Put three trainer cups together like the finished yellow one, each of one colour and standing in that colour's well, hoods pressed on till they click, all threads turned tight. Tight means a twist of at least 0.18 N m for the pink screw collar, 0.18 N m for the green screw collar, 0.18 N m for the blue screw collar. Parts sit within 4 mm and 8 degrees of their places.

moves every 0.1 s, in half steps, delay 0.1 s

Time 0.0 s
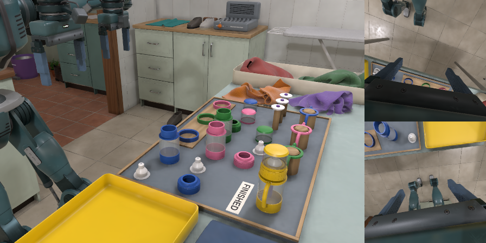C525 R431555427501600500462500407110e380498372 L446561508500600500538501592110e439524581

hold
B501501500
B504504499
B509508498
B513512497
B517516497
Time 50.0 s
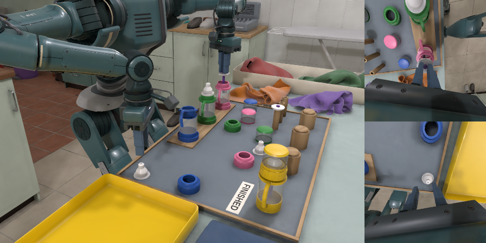C525 R473604419501600500489500401034e407527390 L538584527500600500436500577011e558528600

R496512496
R500502498
hold
hold
L498522502
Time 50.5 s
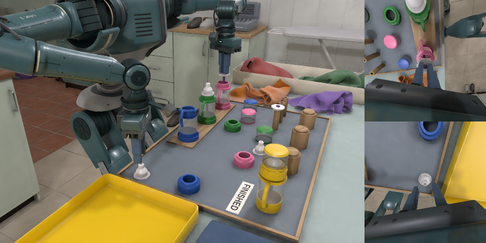C525 R473606418500600500490500401034e407527390 L538584527500600500436500577011e558528600

L498542504
L500538502
L500522500
L500512500
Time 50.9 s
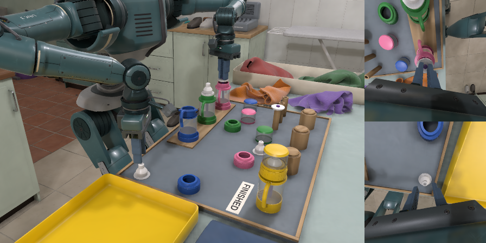C525 R473606418500600500490500401034e407527390 L538591527500600500436500577011e557532600

L500508500
hold
L500502500500500500515
hold
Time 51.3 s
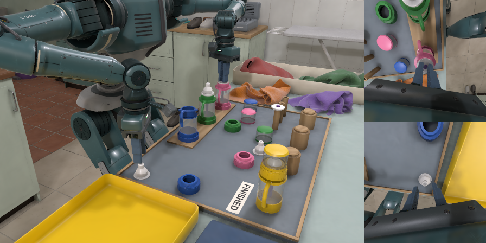C525 R473606418500600500490500401034e407527390 L538592527500600500436500577011e557532600

hold
hold
L500498500
L502484498
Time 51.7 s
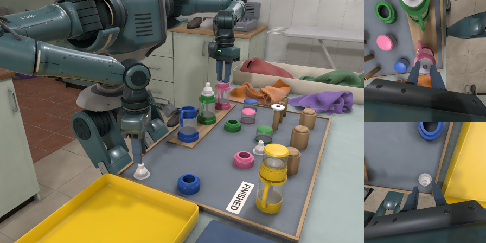C525 R473606418500600500490500401034e407527390 L538592527500600500436500577026e557532600

L506472492500500500506
L527476467e515482473
Re500504500 L551486442
L561496429
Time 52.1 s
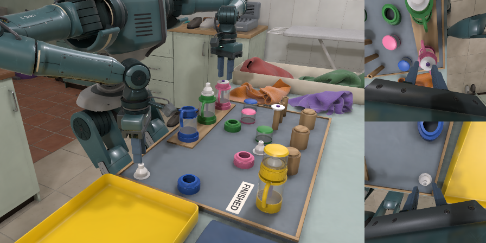C525 R473606418500600500490500401034e407527390 L542588522500600500436500577032e560529594

L563504427
L563506427
L565506425
L565506425
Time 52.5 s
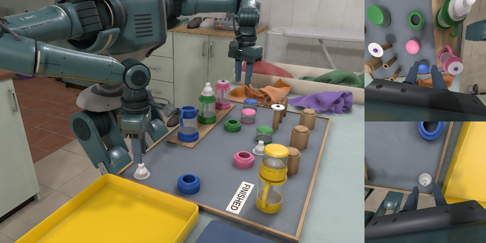C525 R473606418500600500490500401034e407528390 L556588506500600500436500577032e565530579

L565506425
L565506427500500500500
L563508429e503496424
L551514442
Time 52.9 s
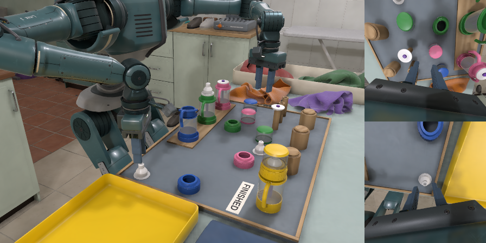C525 R473606418500600500490500401034e407528390 L569589492499600501436499577032e567531567

R500500500 L538518458
L519516479
L506510492
hold
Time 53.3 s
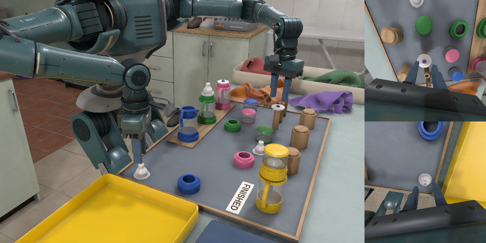C525 R473606418500600500490500401034e406529391 L577593483499600501436499577032e566532557

hold
Re506488498 L502524498
L504544494
L502538496
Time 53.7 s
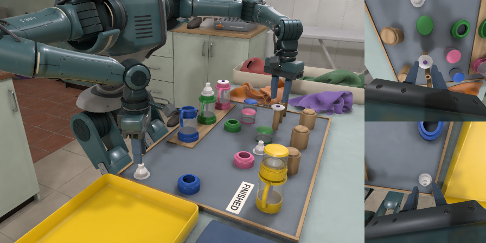C525 R473605418500600500490500401034e407527390 L578596482500600500436500577032e566533556

L500518498
L500506500
hold
L500506500500500500475
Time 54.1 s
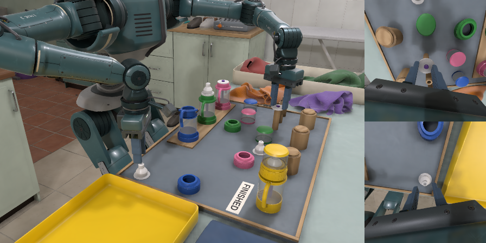C525 R473606418500600500490500401034e407527390 L578599482500600500436500577032e566534555

hold
hold
hold
hold
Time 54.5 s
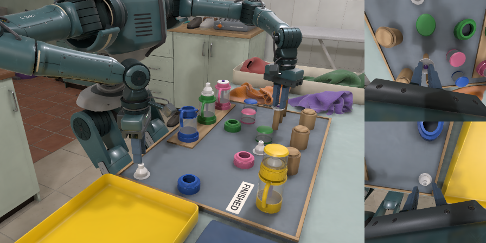C525 R473606418501600500490500401034e407527390 L577599482500600500436500577011e566534556

hold
L504504498
L504488498
L504464498498500498504
L502426498498500498500
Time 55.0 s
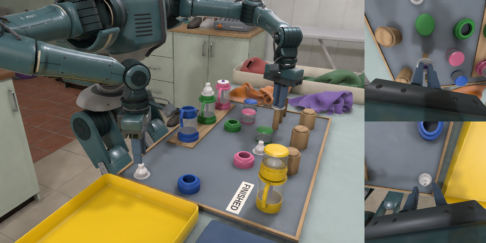C525 R473606418500600500490500401034e407527390 L578596482499600500436499577011e566533556

L498402498
L472410493
L440434487
L413460482
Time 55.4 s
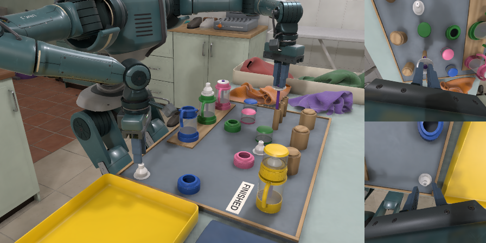C525 R473606418500600500490500401034e407527390 L572578480500600500436500577011e566525556

L399478478
L391488477
L393488477
L393488477
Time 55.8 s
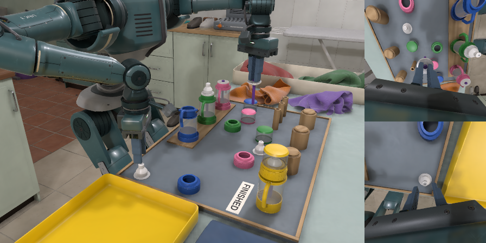C525 R473606418500600500490500401034e407527390 L549574475501600500436500577011e565522549

L391490477
L391490477
L391488475e477482437
L393488475
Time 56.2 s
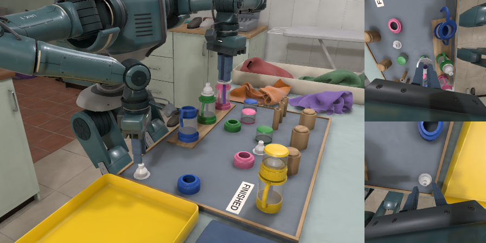C525 R473606418500600500490500401034e407527390 L525572470500600500436500577011e561520536

L395494477
L413518482
L435544485
L464562492
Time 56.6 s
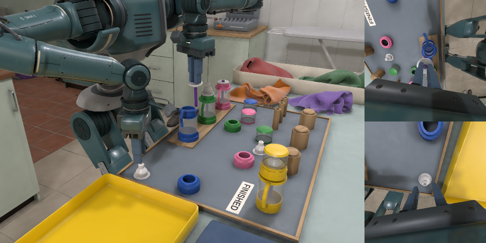C525 R473606418500600500490500401034e407527390 L506574466501600500436501577011e555519523

L486578499
L502564500
L504516500498500502500
hold
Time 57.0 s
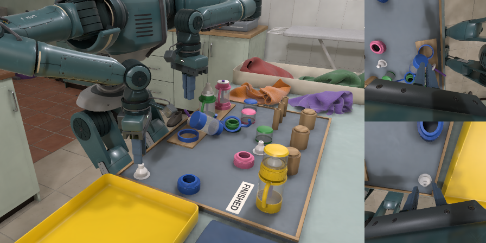C525 R473606418500600500490500401034e407527390 L504585466500600500436500577005e554525522

hold
hold
L500500500
hold
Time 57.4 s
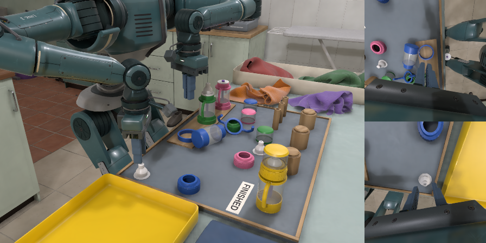C525 R473606418500600500490500401034e407527390 L504585466500600500436500577005e555525522

hold
hold
hold
hold
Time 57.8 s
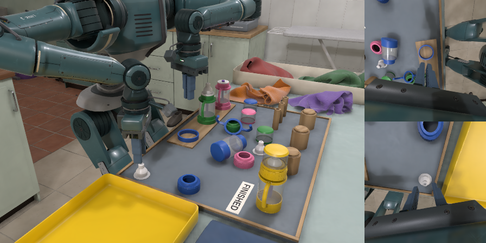C525 R473606418500600500490500401034e407527390 L504585466500600500436500577005e555525522

hold
hold
hold
hold
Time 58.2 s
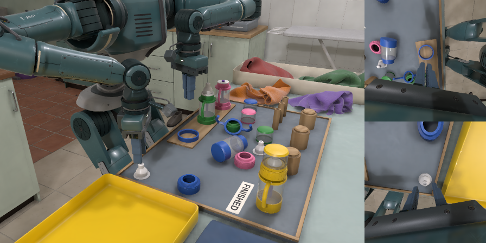C525 R473606418500600500490500401034e407527390 L504585466500600500436500577005e555525522

hold
hold
hold
hold
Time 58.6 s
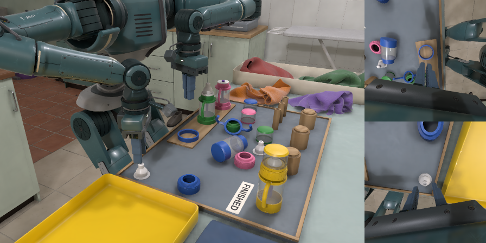C525 R473606418500600500490500401034e407527390 L504585466500600500436500577005e555525522

hold
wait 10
R502500500
R506500496 B497500500
R510500492 B494500500
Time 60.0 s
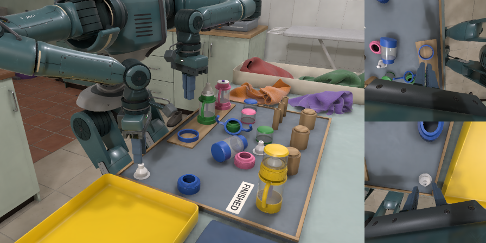C525 R473606418500600500490500401034e407527390 L504585466500600500436500577005e554525522

R514500491 B491500500
R518500491 B488500500
R523500489 B487500500
R521500489 B487500500
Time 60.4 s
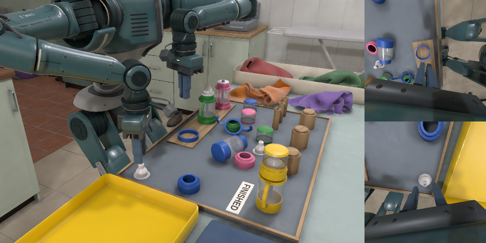C525 R473606418500600500490500401034e407526391 L500585468500600500436500577005e550525524

R521500487 B488500500
R519500489 B490500500
R512500493 B493500500
R508500496 B496500500
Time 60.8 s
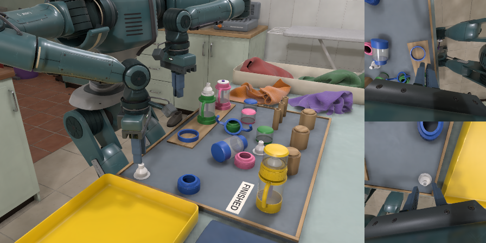C525 R473606418500600500490500401034e407525392 L496585470500600500436500577005e546525526

hold
hold
hold
R502500500 B499500500
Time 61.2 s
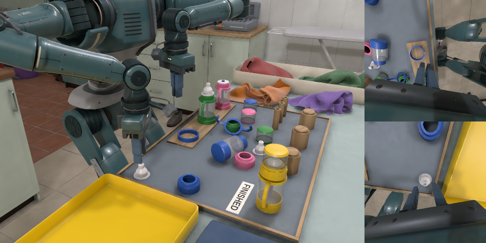C525 R473606418500600500490500401034e407525393 L495585470500600500436500577005e546525527

R504500498 B498500500
R506500496 B496500500
R508500494 B495500500
R510500494 B493500500
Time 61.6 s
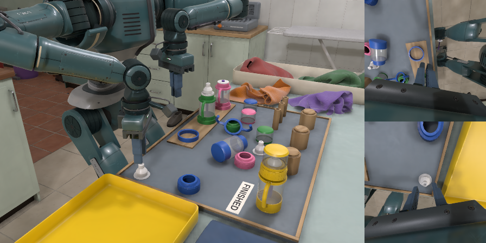C525 R473606418500600500490500401034e407525393 L494585471500600500436500577005e545525527

R512500493 B492500500
R516500491 B491500500
R519500489 B490500500
R521500487 B488500500
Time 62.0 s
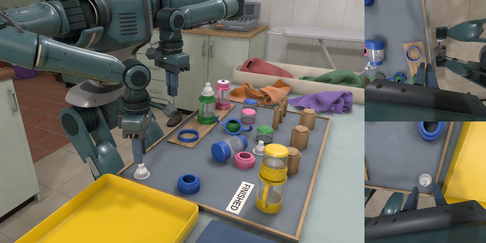C525 R473606418500600500490500401034e407524394 L491585473500600500436500577005e541525529

R521500487 B487500500
R523500487 B487500500
R525500487 B486500500
R527500485 B485500500
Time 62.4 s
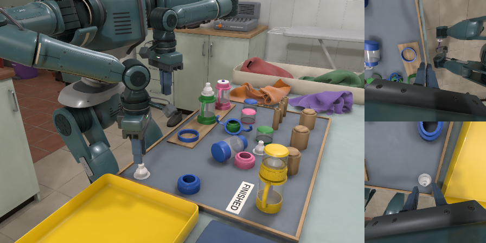C525 R473606418500600500490500401034e406523396 L486585476500600500436500577005e536525532

R527500485 B484500500
R529500485 B484500500
R529500483 B484500500
R529500483 B484500500
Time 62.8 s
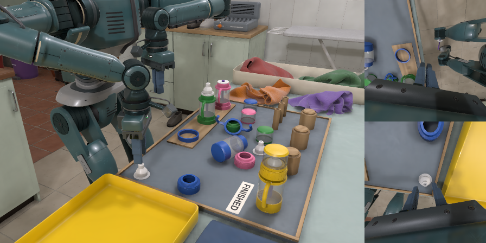C525 R473606418500600500490500401034e406523399 L480585479500600500436500577005e531525535

R529500483 B483500500
R529500483e530492501 B483500500
R529500483 B484500500
R529498483 B484500500
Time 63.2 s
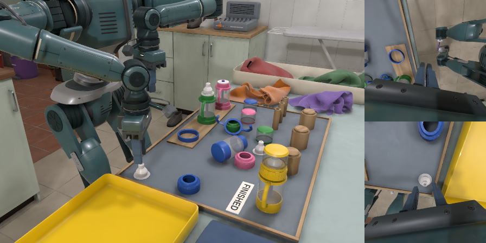C525 R473606418500600500490500401034e406522403 L473585483500600500436500577005e524526539

R527500485 B485500500
R525500487 B485500500
R525500485 B486500500
R523500487 B487500500
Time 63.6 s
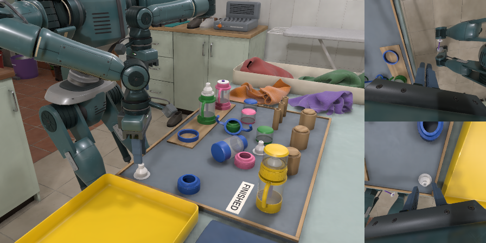C525 R473606418500600500490500401034e405522407 L467585486500600500436500577005e518526542

R521500489 B488500500
R519500489 B489500500
R517500489 B490500500
R514500491 B492500500
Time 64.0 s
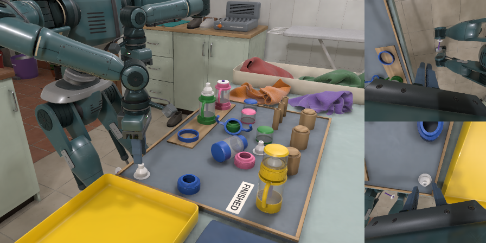C525 R473606418500600500490500401034e404522409 L463585488500600500436500577005e513526545

R512500495 B493500500
R510500494 B494500500
R508500494 B496500500
B497500500
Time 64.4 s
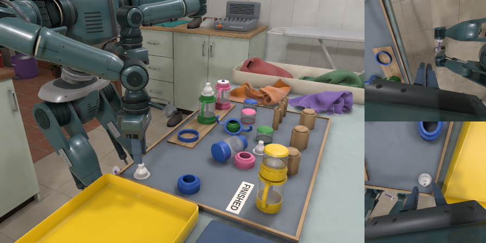C525 R473606418500600500490500401034e404522411 L461585490500600500436500577005e511526546

hold
hold
hold
L498512502502494502525
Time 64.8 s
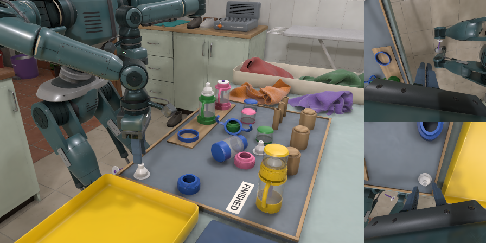C525 R473606418500600500490500401034e404522411 L460585490500600500436500577005e511526546

L494524506506486502500
L490538508508476504500
L488548509510470504500
L486554509512466505500
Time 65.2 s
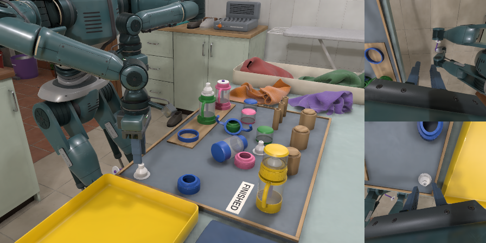C525 R473606418500600500490500401034e404522411 L458592491497600505425494566030e510531545

L486554509512466507500
L484554509512466507500
L486554509512466507500
L486554509512466507500
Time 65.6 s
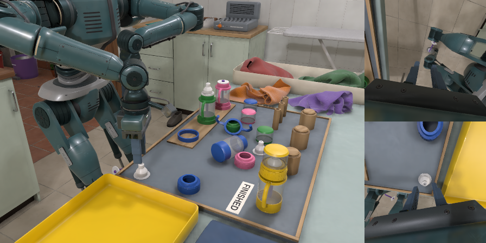C525 R473606418500600500490500401034e404522411 L455604493490599513411485543030e509539544

L486552509512468505500
L484552509512468505500
L484552509512466507500
L486554509512466507500
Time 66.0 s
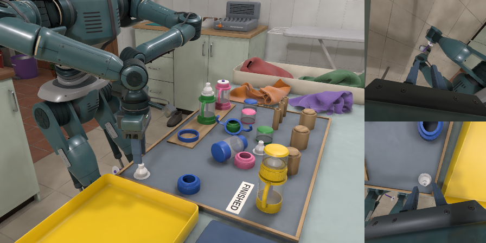C525 R473606418500600500490500401034e403522411 L451616495481597518404478518030e507547544

L486554509512466505500
L484552509512466505500
L484552507512466507500
L486554507512466507500
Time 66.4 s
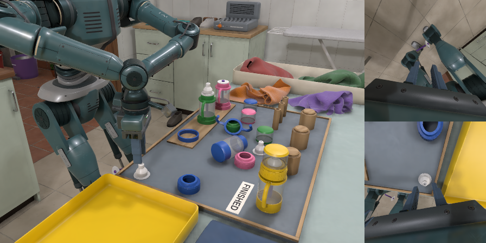C525 R473606418500600500490500401034e403522411 L448628497472594521404474490030e504556546

L486554507512468507500
L484554507512466505500
L484552507510466504500
L486552507510468506500
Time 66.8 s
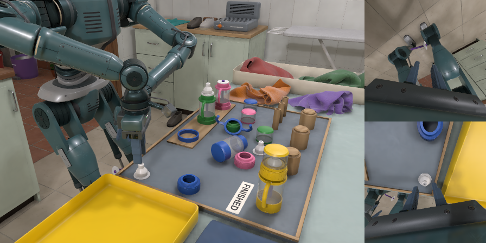C525 R473606418500600500490500401034e404522411 L445640498463590521411472463030e502565548

L488554505512468507500
L490554504512466505500
L490552502512466505500
L492552502510468504500
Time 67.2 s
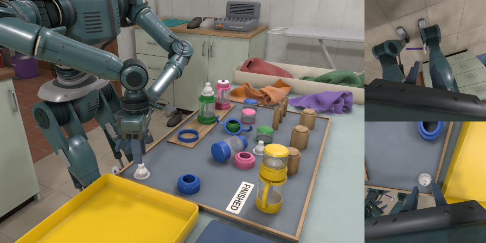C525 R473606418500600500490500401034e404522411 L442651499453587519425473440030e498573551

L494548500510470504500
L498538500508476504500
L500528500504484502500
L500524500502492500500
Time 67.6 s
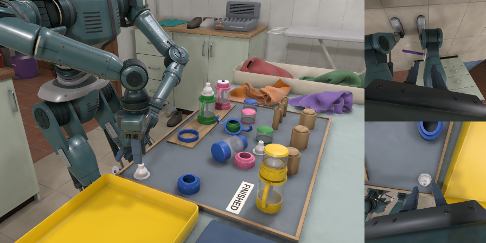C525 R473606418500600500490500401034e404522411 L441660499448584514438474426030e494578554

L500524500502496500500
L498514500
L500504500
hold
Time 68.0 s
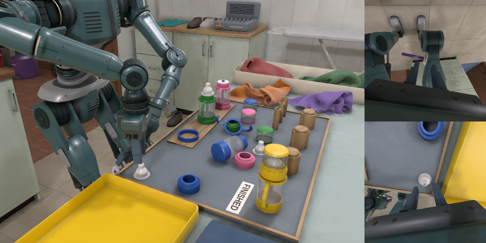C525 R473606418500600500490500401034e404522411 L441663499447584514440475424030e492580553

hold
L496516500496492504500
L490530502494484506500
L486534503496488504500
L484530503
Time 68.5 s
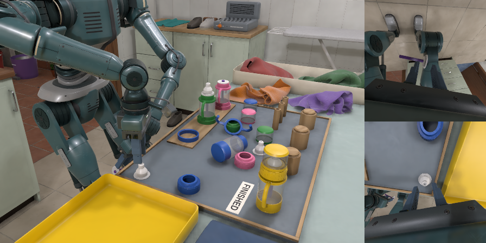C525 R473606418500600500490500401034e404522411 L439668500444583508446471421030e491583556

L486522501
L492512502
hold
L498500500
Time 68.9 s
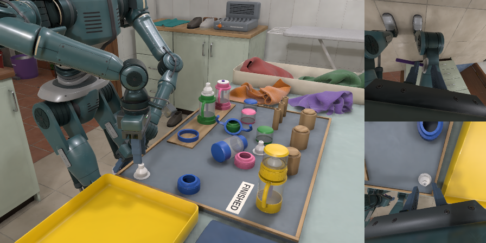C525 R473606418500600500490500401034e404522411 L437672500444583508446471421030e488585556

L498500500500500500470
L500500500
hold
hold
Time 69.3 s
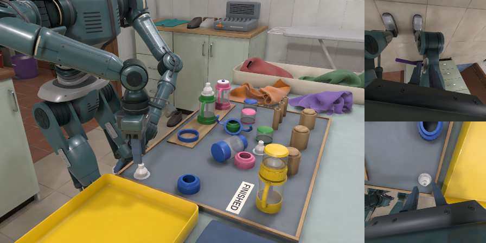C525 R473606418500600500490500401034e404522411 L437672500444583508446471421010e488585556

hold
hold
L500498500
L502492500
L502484498
